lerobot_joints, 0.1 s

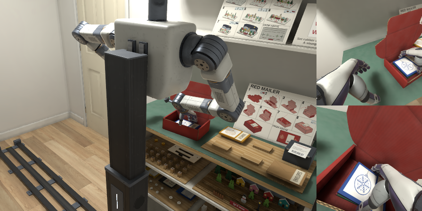R joints 39 6 -91 84 1 -76 88, 434 90 894, 1 0 -100, 100 6 1, 96, tips 18 -12 123, 22 108 121, 3 108 123, -13 111 120, -28 104 102. L joints 30 89 -80 118 0 -10 106, 378 333 1014, 1 -42 -91, -100 -1 0, 83, tips 15 2 124, 21 -96 126, 4 -96 126, -13 -97 121, -27 -94 107. Torso joints 924. Base. Camera -679 -656 1590, 69 60 -40, 67 -74 4
{"right_j1.pos": 38.5, "right_j2.pos": 6.1, "right_j3.pos": -91.2, "right_j4.pos": 84.4, "right_j5.pos": 1.0, "right_j6.pos": -76.1, "right_j7.pos": 88.1, "right_grip.pos": 100, "right_thumb_x.pos": 17.5, "right_thumb_y.pos": -12.4, "right_thumb_z.pos": 122.6, "right_index_x.pos": 21.6, "right_index_y.pos": 107.8, "right_index_z.pos": 121.2, "right_middle_x.pos": 3.5, "right_middle_y.pos": 107.9, "right_middle_z.pos": 122.8, "right_ring_x.pos": -12.9, "right_ring_y.pos": 111.3, "right_ring_z.pos": 119.8, "right_little_x.pos": -27.9, "right_little_y.pos": 104.5, "right_little_z.pos": 102.2, "left_j1.pos": 30.5, "left_j2.pos": 89.3, "left_j3.pos": -80.3, "left_j4.pos": 118.2, "left_j5.pos": 0.5, "left_j6.pos": -9.7, "left_j7.pos": 105.5, "left_grip.pos": 86, "left_thumb_x.pos": 15.1, "left_thumb_y.pos": 2.2, "left_thumb_z.pos": 124.4, "left_index_x.pos": 21.0, "left_index_y.pos": -96.0, "left_index_z.pos": 125.5, "left_middle_x.pos": 3.8, "left_middle_y.pos": -95.6, "left_middle_z.pos": 125.6, "left_ring_x.pos": -12.9, "left_ring_y.pos": -96.6, "left_ring_z.pos": 121.4, "left_little_x.pos": -27.4, "left_little_y.pos": -93.6, "left_little_z.pos": 107.1, "t1.pos": 923.9, "forward.pos": 0.0, "left.pos": 0.0, "turn_left.pos": 0.0}

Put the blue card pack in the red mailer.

{"right_j1.pos": 38.5, "right_j2.pos": 6.1, "right_j3.pos": -91.1, "right_j4.pos": 84.5, "right_j5.pos": 1.1, "right_j6.pos": -76.0, "right_j7.pos": 88.1, "right_grip.pos": 100, "right_thumb_x.pos": 17.7, "right_thumb_y.pos": -13.3, "right_thumb_z.pos": 122.6, "right_index_x.pos": 21.6, "right_index_y.pos": 109.1, "right_index_z.pos": 121.1, "right_middle_x.pos": 3.5, "right_middle_y.pos": 109.1, "right_middle_z.pos": 122.7, "right_ring_x.pos": -12.9, "right_ring_y.pos": 112.3, "right_ring_z.pos": 118.8, "right_little_x.pos": -28.7, "right_little_y.pos": 105.1, "right_little_z.pos": 101.8, "left_j1.pos": 30.5, "left_j2.pos": 89.3, "left_j3.pos": -80.4, "left_j4.pos": 118.2, "left_j5.pos": 0.4, "left_j6.pos": -9.7, "left_j7.pos": 105.6, "left_grip.pos": 86, "left_thumb_x.pos": 15.0, "left_thumb_y.pos": 2.2, "left_thumb_z.pos": 124.7, "left_index_x.pos": 21.0, "left_index_y.pos": -96.1, "left_index_z.pos": 125.5, "left_middle_x.pos": 3.8, "left_middle_y.pos": -95.7, "left_middle_z.pos": 125.6, "left_ring_x.pos": -12.8, "left_ring_y.pos": -96.0, "left_ring_z.pos": 121.7, "left_little_x.pos": -27.4, "left_little_y.pos": -93.8, "left_little_z.pos": 107.0, "t1.pos": 923.9, "forward.pos": 0.0, "left.pos": 0.0, "turn_left.pos": 0.0}
